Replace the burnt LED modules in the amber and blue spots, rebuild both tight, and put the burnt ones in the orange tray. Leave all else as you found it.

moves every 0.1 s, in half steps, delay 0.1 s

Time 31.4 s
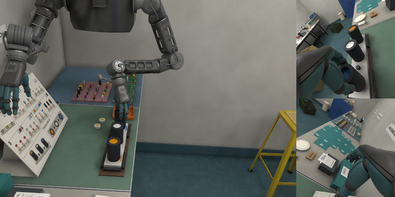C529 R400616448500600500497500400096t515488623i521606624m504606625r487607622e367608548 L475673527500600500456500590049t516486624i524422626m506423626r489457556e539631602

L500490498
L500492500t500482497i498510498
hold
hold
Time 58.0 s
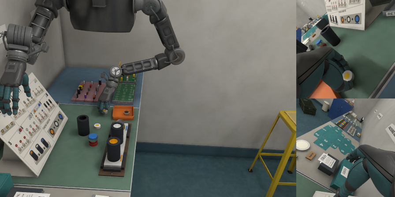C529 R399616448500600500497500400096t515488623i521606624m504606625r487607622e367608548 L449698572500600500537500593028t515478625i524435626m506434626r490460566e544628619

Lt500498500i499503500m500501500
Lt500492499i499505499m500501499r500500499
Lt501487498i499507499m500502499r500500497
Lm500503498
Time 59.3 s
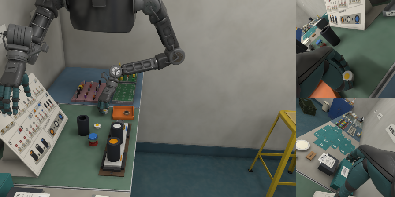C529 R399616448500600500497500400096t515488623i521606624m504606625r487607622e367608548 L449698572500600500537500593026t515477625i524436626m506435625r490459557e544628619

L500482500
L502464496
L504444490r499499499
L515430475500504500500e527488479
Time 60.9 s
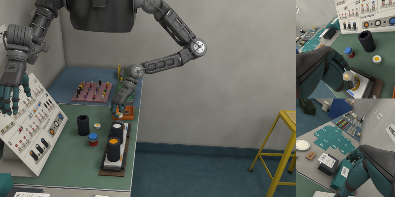C529 R400616448500600499497499400096t515488623i521606624m504606625r487607622e367608548 L474676528500600500559500581026t515477625i524436626m506435625r489457555e567609590

hold
hold
L500500502
hold
L500504500
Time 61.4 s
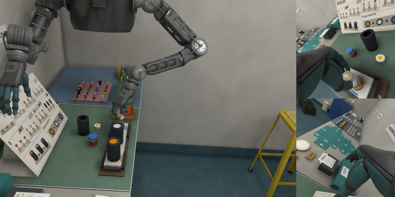C529 R399616448500600500497500400096t515488623i521606624m504606625r487607622e367608548 L475676527500600500560500580026t515477625i524436626m506435625r489457555e567609590

L498510500
L498512498
L498510498
L498510498
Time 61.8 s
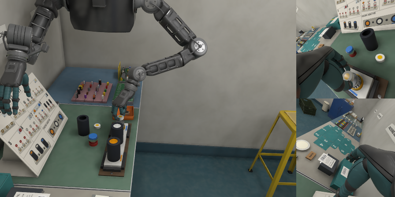C529 R399616448500600500497500400096t515488623i521606624m504606625r487607622e367608548 L475678526500600500560500580026t515477625i524436626m506435625r489457555e566610590

L498510500
L500510500
L500510500
L500512500
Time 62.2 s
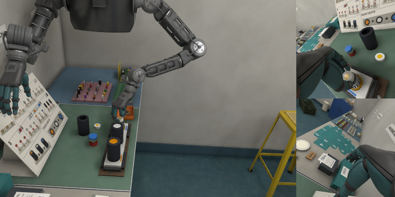C529 R399616448500600500497500400096t515488623i521606624m504606625r487607622e367608548 L474680526500600500560500580026t515477625i524436626m506435625r489457555e566610590

L500512500
L500510500i499508498m500502500
L500510500
hold
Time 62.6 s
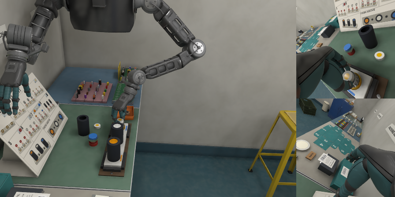C529 R400616448500600500497500400096t515488623i521606624m504606625r487607622e367608548 L474682526500600500560500580026t515477625i524436626m506435625r489457555e565611591

hold
L500500500
hold
L500500500
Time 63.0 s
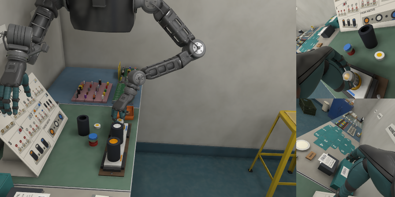C529 R400616448500600500497500400096t515488623i521606624m504606625r487607622e367608548 L474682526500600500560500580026t515477625i524437626m506435625r489457555e565611591

hold
hold
hold
Lt501494499i499504499m500501500
Lt500499500i500501500m500501500
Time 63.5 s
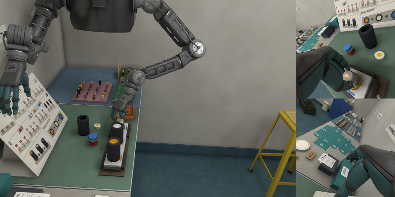C529 R399616448500600500497500400096t515488623i521606624m504606625r487607622e367608548 L474682526500600500560500580026t515477625i524437626m506435626r489457555e565611591

Lt500502500i500498500m500498500
Lt500501500i500499500m500499500
L502494500t500502500i500497500m500497500
L500484500t500504500i500495500m500494500r500500501
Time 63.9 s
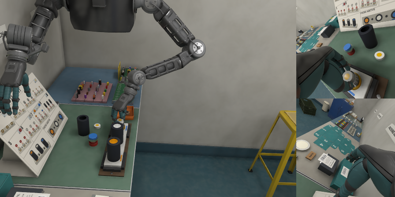C529 R399616448500600500497500400096t515488623i521606624m504606625r487607622e367608548 L474682526500600500560500580030t514479625i524434626m506433625r489457555e565611591

L498460498t500514500i500481500m500482500r500502505
L494440496500498502500t501511500r501503506
L481432483500494502500i499488499r501502507
L461438468502490500500t500501499r500500505
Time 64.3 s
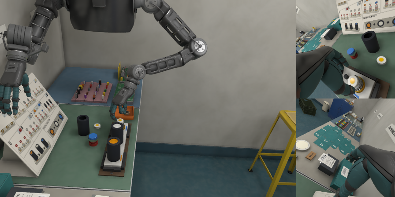C529 R400616448500600500497500400096t515488623i521606624m504606625r487607622e367608548 L473671525500600500558500581060t515491625i524416626m506416626r490460562e566609589

L436456447500484500500r500500504
L420478435500480500500
L415500431500478500500
L417514433500478500500
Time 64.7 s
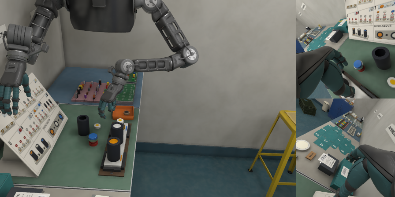C529 R399616448500600500497500400096t515488623i521606624m504606625r487607622e367608548 L458665512499600500547500588060t515491624i524415625m506416626r490460566e549621579

L430534443500482500500e409534460
L448550456500486500500e431522473
L471550475
L488536490498496500500
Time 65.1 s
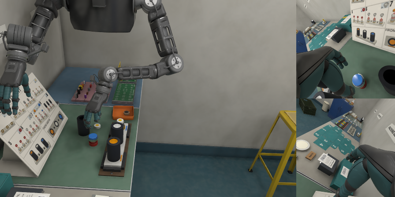C529 R399616448500600500497500400096t515488623i521606624m504606625r487607622e367608548 L446674503499600501537499593060t515491624i524415625m506416626r490460566e534626573

L498520498
hold
hold
hold
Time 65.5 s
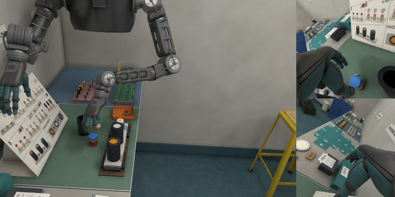C529 R399616448500600500497500400096t515488623i521606624m504606625r487607622e367608548 L446676502500600500537500593060t515491624i524415625m506416626r490460566e533627574

L500504502
L500510502
L500526502
L500542500
L500556500
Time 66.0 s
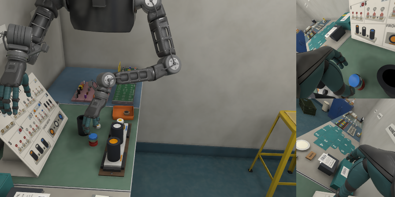C529 R400616448500600500497500400096t515488623i521606624m504606625r487607622e367608548 L446680503500600500537500593060t515491624i524415625m506416626r490460566e532628575

L500562500
L500560500
L500554500t500494500i500505500m500505500
L500540500
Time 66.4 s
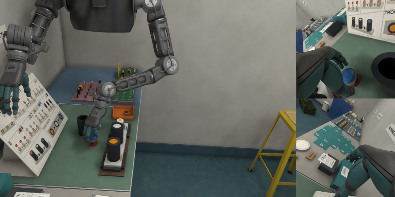C529 R399616448500600500497500400096t515488623i521606624m504606625r487607622e367608548 L446693503500600500537500593060t515491624i524415625m506416626r490460566e529629577

L500526500t500495500i500505500m500505500
L500514500t500496500i500505500m500505500
L500506500t500496500i500505500m500505500
L500502500i500505500m500505500
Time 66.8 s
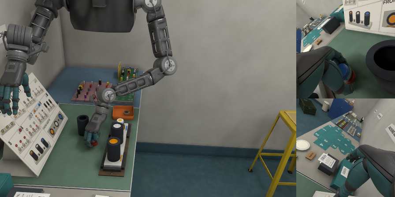C529 R399616448500600500497500400096t515488623i521606624m504606625r487607622e367608548 L446698503500600500537500593046t515484624i524423625m506423626r490460566e528630577

Lt500496500i500505500m500505500
Li500505500m500506500
Lt500496500i500505500m500505500
Lt500501500i500505500m500501500
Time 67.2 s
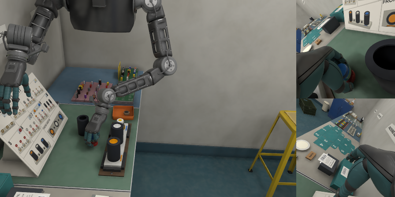C529 R399616448500600500497500400096t515488623i521606624m504606625r487607622e367608548 L446698503500600500537500593037t515481624i524429625m506429626r490460566e528630577

Lt500498500i500501500m500502499
Lt501491499i500502499m500504498r500500499
Lt501485498i499504499m500506498r500500497
Lt501485497i499506498m500507498
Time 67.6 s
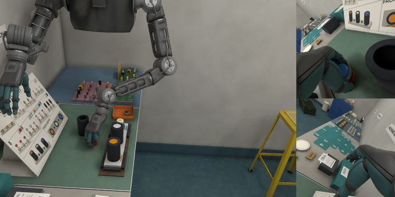C529 R399616448500600500497500400096t515488623i521606624m504606625r487607622e367608548 L446698503500600500537500593035t515480624i524430625m506430625r490460565e528630577

Lt501485497i499508498m500508498r500500497
Lr500500497
hold
Lr500500497
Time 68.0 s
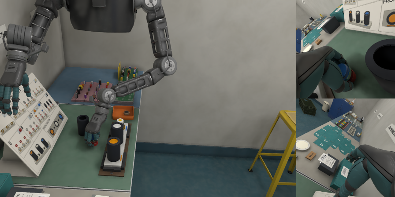C529 R399616448500600500497500400096t515488623i521606624m504606625r487607622e367608548 L446698503500600500537500593034t515479624i524430625m506431625r490460561e528630577

hold
Lr500499497
hold
L500496500
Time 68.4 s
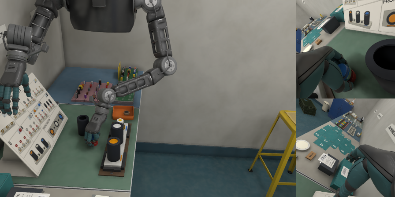C529 R399616448500600500497500400096t515488623i521606624m504606625r487607622e367608548 L446698503500600500537500593034t515479624i524430625m506431625r490459558e528630577

L500490500r500499499
L500480500
L500462500e514490491
L500444498r500498499
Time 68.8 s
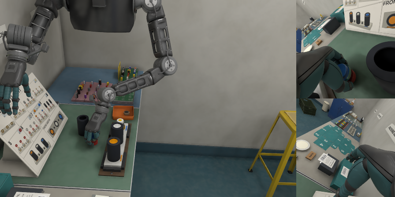C529 R399616448500600500497500400096t515488623i521606624m504606625r487607622e367608548 L446695503500600500537500593034t515479624i524430625m506431625r490458556e530629576

L500432498
L502428502
L504424504500502498500
L508424506
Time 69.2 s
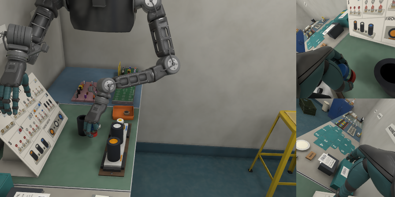C529 R399616448500600500497500400096t515488623i521606624m504606625r487607622e367608548 L446681503500600500537500593034t515479624i524430625m506431625r490456556e533627575

L523430519502506500500
L541440534502512500500
L560458548500516500500
L570478557500518500500
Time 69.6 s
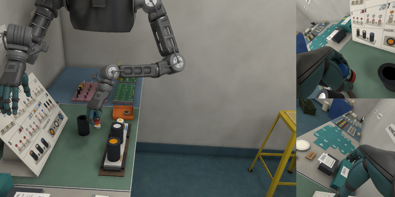C529 R400616448500600500497500400096t515488623i521606624m504606625r487607622e367608548 L452667508500600500542500591034t515479624i524430625m506431625r490456556e544623577

L574494561502518500500e595452540
L572502559502518500500e591444540
L568516555500518500500
L560528548500516500500
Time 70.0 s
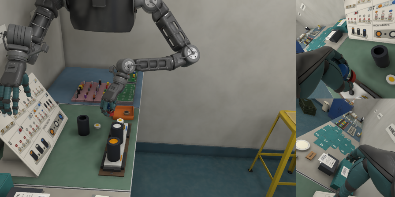C529 R400616448500600500497500400096t515488623i521606624m504606625r487607622e367608548 L465665519500600500553500585034t515479624i524430625m506431625r490456556e559615583

L541532536500510500500
L523526521502506500500
L510516508
hold
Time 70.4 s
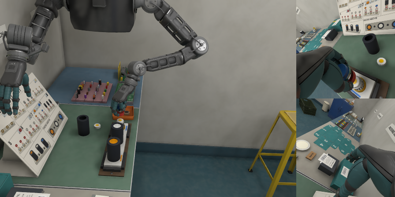C529 R399616448500600500497500400096t515488623i521606624m504606625r487607622e367608548 L475671527500600500560500580034t515479624i524430625m506431625r490456556e568607590

hold
hold
L500502498
L500506496
L500508496
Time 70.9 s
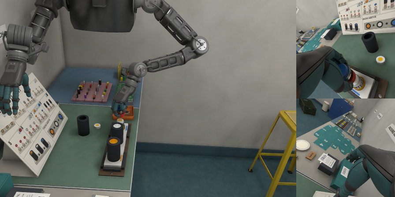C529 R400616448500600500497500400096t515488623i521606624m504606625r487607622e367608548 L475672527500600501560499580034t515479624i524430625m506431625r490456556e568607590

L498510496
L500510498
L500510500
L500510500
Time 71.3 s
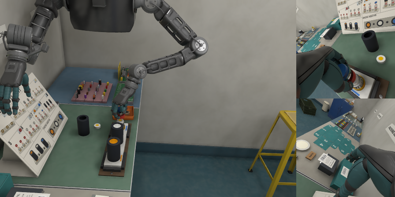C529 R399616448500600500497500400096t515488623i521606624m504606625r487607622e367608548 L475674526500600501560499580034t515479624i524430625m506431625r490456556e567608590

L500510500
L500510500
L500510500
L500510500
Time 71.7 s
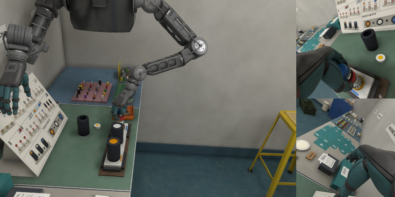C529 R400616448500600500497500400096t515488623i521606624m504606625r487607622e367608548 L475676526500600501560499580034t515479624i524430625m506431625r490456556e567609590

L500510500
L500510500
L500510500
L500510500
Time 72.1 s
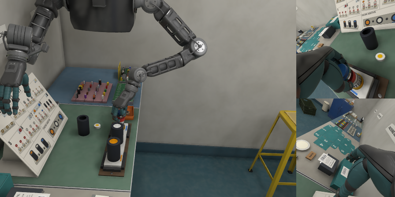C529 R399616448500600500497500400096t515488623i521606624m504606625r487607622e367608548 L475679526500600501560499580034t515479624i524430625m506431625r490456556e566610591

L500510500
L500510500
L500510500
L500508500
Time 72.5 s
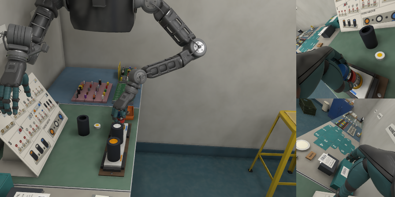C529 R399616448500600500497500400096t515488623i521606624m504606625r487607622e367608548 L475681526500600501560499580034t515479624i524430625m506431625r490456556e566610591

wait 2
Lt500492499i500504500m500504499
L500502500500498500500t499500500i500500501m500501500
Lt500502500i500498500m500498500
L500504500500500500500t500504500i500496500m500496500
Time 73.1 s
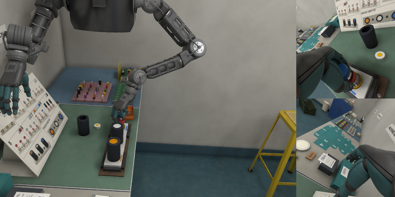C529 R399616448500600500497500400096t515488623i521606624m504606625r487607622e367608548 L475681526500600500559500580036t515481625i524429626m506430625r490456556e565611591

Lt500509500i500489500m500487500r500501502
L500500500t500510500i500488500m500486500r500503506
L500492500t500507500m500490500r500503506
L500484500t500502500m500497500r500502506
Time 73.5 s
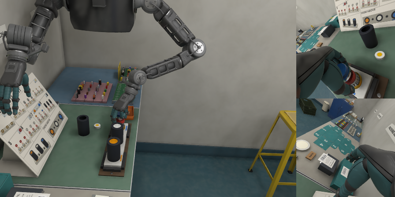C529 R399616448500600500497500400096t515488623i521606624m504606625r487607622e367608548 L475681526500600501560500580057t515490625i524418626m506417626r490459560e565611591

L502464500r500500505
L500444500t500505500i500495500m500495500
L498436498t500507500i500493500m500493500r500500502
L490442498500496500500
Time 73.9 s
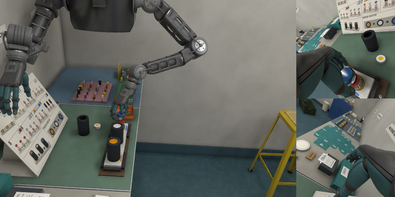C529 R400616448500600500497500400096t515488623i521606624m504606625r487607622e367608548 L475671526500600500560500580068t515495625i524412626m506411626r490459566e568608590

L468462499500488500500
L442480498500478500500e449552486
L414492495500468500500
L400498492500462500500
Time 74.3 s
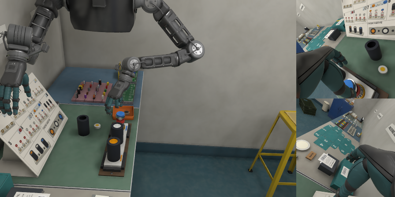C529 R400616449500600500497500400096t515488623i521606624m504606625r487607622e367608548 L467666526500600500550500587073t515498625i524409626m506409626r490460566e563612588

L392500494500458500500
L392500494500458498500
L394500494498460498500
L402498494498462500500e372534487
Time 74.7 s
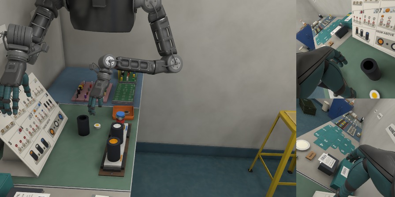C529 R399616448500600500497500400096t515488623i521606624m504606625r487607622e367608548 L442666524500600500519500598074t515498625i524409626m506409626r490460566e529632586

L426498497500472500500
L454500496500482500500
L478500499
hold
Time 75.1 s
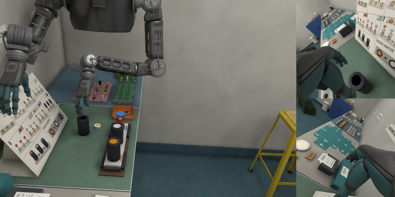C529 R399616448500600500497500400096t515488623i521606624m504606625r487607622e367608548 L430665523500600500503500600074t515498625i524409626m506409626r490460566e514635584

L500500500500500500500
hold
hold
L502506500
L502514498
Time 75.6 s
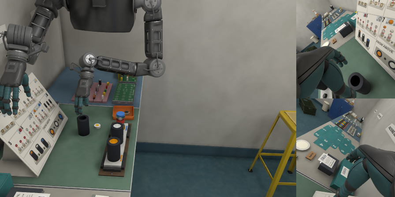C529 R399616448500600500497500400096t515488623i521606624m504606625r487607622e367608548 L430666523500600500503500600074t515498625i524409626m506409626r490460566e514635584

L502532500
L500546500
L500558500
L500558500t500496500i500504500m500505500
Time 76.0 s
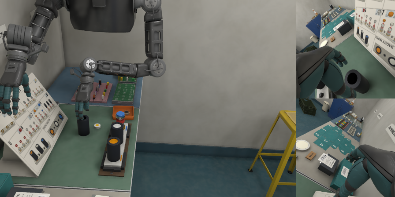C529 R399616448500600500497500400096t515488623i521606624m504606625r487607622e367608548 L431675523500600500503500600074t515498625i524409626m506409626r490460566e515635586

L500548502
L500534502t500496500i500504500m500505500
L500518500t500496500i500504500m500505500e502500496
L500508498i500505500m500505500e502498494
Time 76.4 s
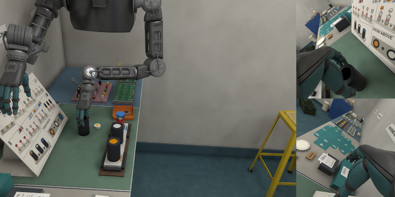C529 R399616449500600500497500400096t515488623i521606624m504606625r487607622e367608548 L431682524500600500503500600063t515493625i524414626m506415626r490460566e515636587

L500504498t500496500i500505500m500505500
Lt500496500i500505500m500505500
Lt500496500i500505500m500505500
Lt500496500i500505500m500506500
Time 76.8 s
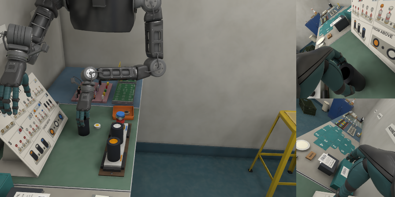C529 R399616448500600500497500400096t515488623i521606624m504606625r487607622e367608548 L431683523500600500503500600053t515489625i524420626m506421626r490460566e515635587

Lt500501500i499500500m500501500
Lt500494500i499502500m500502499r500500499
Lt501486498i499505499m500505498r500500497
Lt501481498i500509499m500508498
Lt501483498r500500497
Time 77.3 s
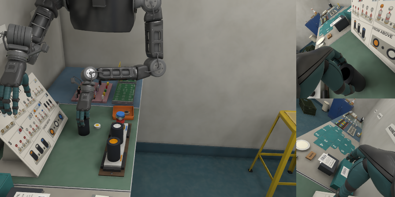C529 R399616448500600500497500400096t515488623i521606624m504606625r487607622e367608548 L431683523500600500503500600050t515487624i524421625m506423625r490460564e515635587

Lt501482498i499511499m500511498r500500497
Lt501482497
Lr500500497
hold
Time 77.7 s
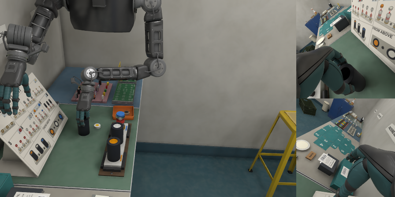C529 R399616448500600500497500400096t515488623i521606624m504606625r487607622e367608548 L431683523500600500503500600049t515487625i524422626m506423626r490460561e515635587

Li499509498m500509497r500499497
hold
L500498500
Li499509499r500499499
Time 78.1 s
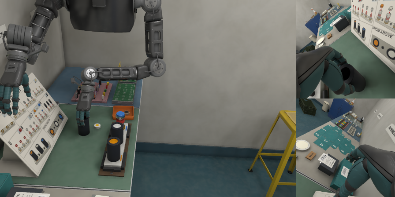C529 R399616448500600500497500400096t515488623i521606624m504606625r487607622e367608548 L431683523500600500503500600049t515487624i524423625m506424625r490459557e515635587

L500494500
L500490500
L500480500r500499499
L502468500500498500500
